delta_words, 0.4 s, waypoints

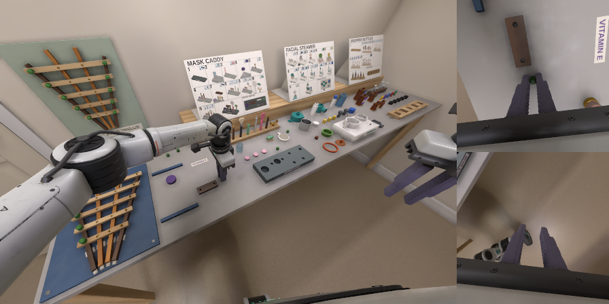R 430 345 195, 0 100 1, 86 0 -51, 30. L -27 528 382, 0 100 0, -46 0 89, 14. Base. Head -7 45. Camera 543, 0 71 71, 100 0 0

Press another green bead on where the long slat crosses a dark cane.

L left 23 up 63 near 6 tipaway 0 close 14 B500500500
